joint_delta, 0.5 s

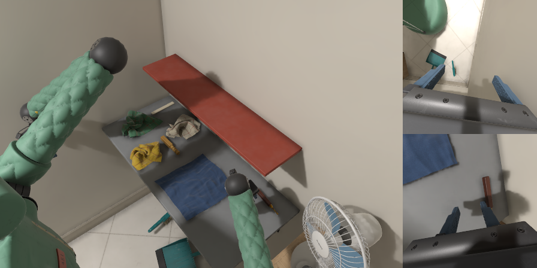R joints 71 38 -75 106 -126 84 -22, 836 -108 54, 42 3 -91, 91 -6 42, 48. L joints 123 6 109 143 -95 -52 -141, 253 606 101, 0 0 -100, 0 100 0, 110. Torso joints 591. Base. Camera 285 -556 1164, 39 57 -72, 82 -57 0

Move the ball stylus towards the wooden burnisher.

R536448457425492576461497 B500500500
